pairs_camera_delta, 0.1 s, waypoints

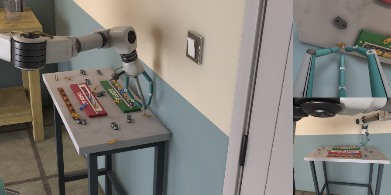R -9 28 1700, 25 84 49, -13 -47 87, 19, tips 0 -16 200, 13 8 200, -14 8 199. Base. Camera 756, 3 -91 -40

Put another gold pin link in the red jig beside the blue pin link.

position x=+0 y=+2 z=+0 rotation rx=-0.1 ry=+0.2 rz=-0.1 grip=-1 thumb thumb_x=+0 thumb_y=+0 thumb_z=+0 index index_x=+0 index_y=+0 index_z=+0 middle middle_x=+0 middle_y=+0 middle_z=+0 | base forward=+0 left=+0 turn_left=+0.0
